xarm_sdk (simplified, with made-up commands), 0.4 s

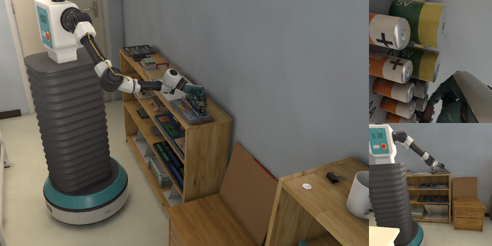R 383 -708 928, -21 -81 -54, 97 -26 1, 11, tips 16 28 124, 15 64 125, 7 45 63, -10 43 56, -22 42 51. Base. Camera -703 -1806 1723, 57 65 -50, 76 -65 3
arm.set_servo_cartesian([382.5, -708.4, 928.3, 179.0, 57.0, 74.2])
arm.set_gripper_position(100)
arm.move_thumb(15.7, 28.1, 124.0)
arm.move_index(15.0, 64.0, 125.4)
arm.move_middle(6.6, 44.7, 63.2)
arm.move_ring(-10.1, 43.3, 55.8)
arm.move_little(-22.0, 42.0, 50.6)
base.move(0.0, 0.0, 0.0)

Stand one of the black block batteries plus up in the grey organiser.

arm.set_servo_cartesian([383.5, -707.4, 918.3, 180.0, 54.0, 75.0])
arm.set_gripper_position(0)
arm.move_thumb(16.3, 45.3, 119.2)
arm.move_index(17.6, 47.6, 120.3)
arm.move_middle(6.6, 44.7, 63.1)
arm.move_ring(-10.2, 43.6, 55.7)
arm.move_little(-21.2, 41.2, 51.3)
base.move(0.1, 0.2, 0.0)
